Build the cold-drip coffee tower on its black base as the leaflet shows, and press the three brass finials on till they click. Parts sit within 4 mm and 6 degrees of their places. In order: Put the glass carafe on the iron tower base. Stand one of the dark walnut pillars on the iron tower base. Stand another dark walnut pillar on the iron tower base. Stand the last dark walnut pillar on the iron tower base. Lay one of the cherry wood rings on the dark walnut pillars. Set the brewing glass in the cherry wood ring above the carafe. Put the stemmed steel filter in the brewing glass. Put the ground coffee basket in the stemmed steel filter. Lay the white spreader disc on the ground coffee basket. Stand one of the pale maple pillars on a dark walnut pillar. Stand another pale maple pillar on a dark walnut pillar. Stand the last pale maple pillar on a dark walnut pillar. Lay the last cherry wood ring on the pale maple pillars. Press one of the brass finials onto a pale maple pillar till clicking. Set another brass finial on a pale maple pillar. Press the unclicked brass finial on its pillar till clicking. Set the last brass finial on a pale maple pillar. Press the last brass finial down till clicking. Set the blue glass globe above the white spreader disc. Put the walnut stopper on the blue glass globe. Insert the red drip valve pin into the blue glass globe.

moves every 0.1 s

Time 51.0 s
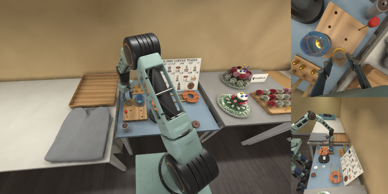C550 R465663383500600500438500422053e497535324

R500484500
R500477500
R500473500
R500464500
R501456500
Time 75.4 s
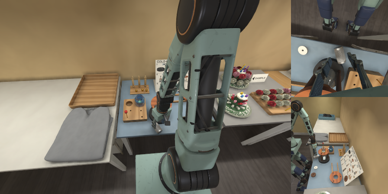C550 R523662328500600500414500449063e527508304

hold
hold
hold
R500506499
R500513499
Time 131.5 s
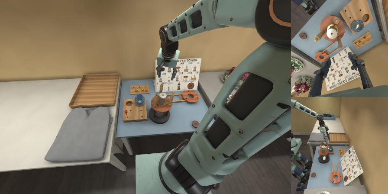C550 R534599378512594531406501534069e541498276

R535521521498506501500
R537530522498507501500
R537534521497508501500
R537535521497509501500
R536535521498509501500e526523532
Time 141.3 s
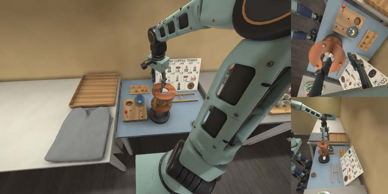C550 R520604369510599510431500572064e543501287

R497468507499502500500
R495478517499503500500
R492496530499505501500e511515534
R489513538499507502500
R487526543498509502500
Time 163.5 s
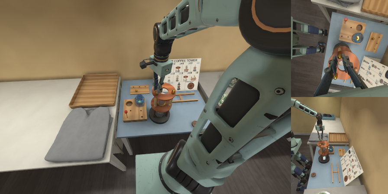C550 R517601352500600500448500585013e534497273

hold
hold
hold
hold
R500502500
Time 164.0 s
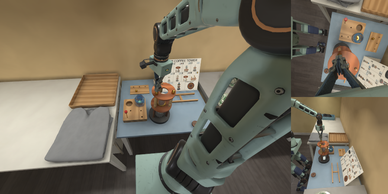C550 R517601352500600500448500585000e534497273

R500506501
R500508501
R500509500
R500512499
R501514500
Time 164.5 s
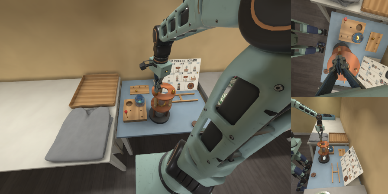C550 R517603353500600501448499585000e535497275

R501516500
R500518499
hold
hold
R501515499
R501509499
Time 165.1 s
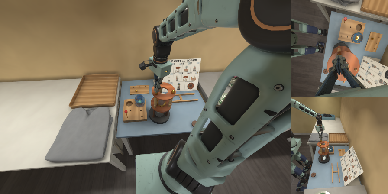C550 R517603353500600501448499585000e535497275

R501504499
R500498500
R500496500
hold
hold
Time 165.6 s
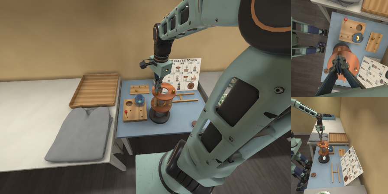C550 R517602352500600500448500585000e534497273

hold
R500492500500500500540
R499484502500500500540
R495481510500500500540
R490484519500499500538
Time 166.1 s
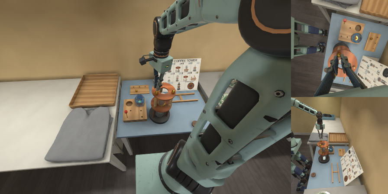C550 R517597353500600500448500585011e534497273

R484496530500498499500
R479509538501497499500
R477520542501496499500
R478524541502495498500e509522553
R477526540502495498500
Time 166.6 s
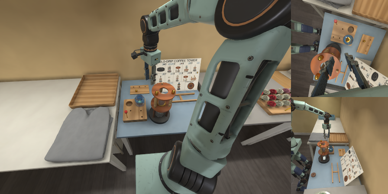C550 R507600370502600500444501583043e541505297

R477527541503495498500
R478527541503495498500
R478527540503495499500
R478527540503495499500
R478527541503495498500e483534536
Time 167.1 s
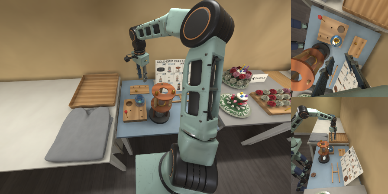C550 R495614392506600504436501577043e535521321

R478527540503494498500
R478529540503494499500
R480531538503495499500
R481533536503495499500
R483538533503495498500
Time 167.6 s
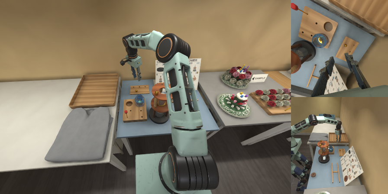C550 R482632415509599508429501570043e522543337

R486542528503495498500
R490547520504494499500
R494550512504494499500e495528509
R498548505503496499500
R499546502502497500500
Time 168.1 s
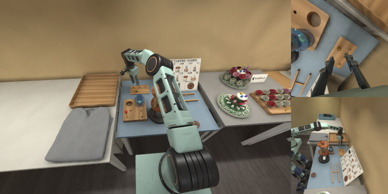C550 R478657424511599512423501564043e514563344

R500536500
R501525500
R500512501
hold
hold
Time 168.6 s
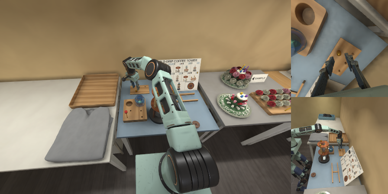C550 R478669424511599513422500562043e514568345

hold
R501506500
R501512500
R500518500
R500520500
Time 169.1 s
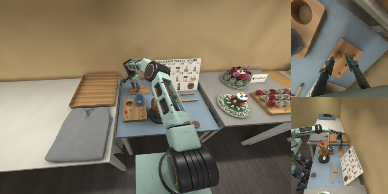C550 R478673424511599514422500562043e513571345

R500518499
R500512500
hold
R500502500
hold
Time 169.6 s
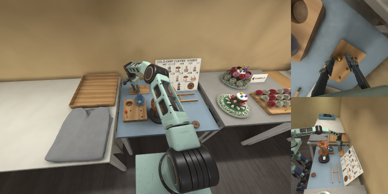C550 R478679424511598514422500562043e512574346

hold
R500500500501500499467
hold
R499499500500500500500
hold
